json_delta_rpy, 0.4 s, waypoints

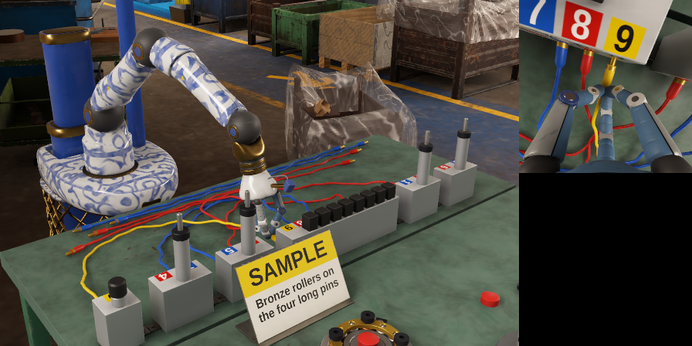R 661 112 57, 23 8 -97, -23 -96 -14, 0, tips 0 -10 147, 5 4 148, -5 5 144. Base. Camera 1654 -672 764, -73 56 -40, 61 79 -1

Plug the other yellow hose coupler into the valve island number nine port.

{"arm": {"position": {"x": 3.9, "y": -0.3, "z": 0.4}, "rotation": {"roll": 0.2, "pitch": -0.6, "yaw": 0.2}, "grip": 0.43, "thumb": {"thumb_x": 0.0, "thumb_y": 41.6, "thumb_z": -38.0}, "index": {"index_x": -43.5, "index_y": -26.2, "index_z": -62.6}, "middle": {"middle_x": 39.5, "middle_y": -24.6, "middle_z": -52.6}}, "base": {"forward": 0.2, "left": 0.0, "turn_left": 0.0}}
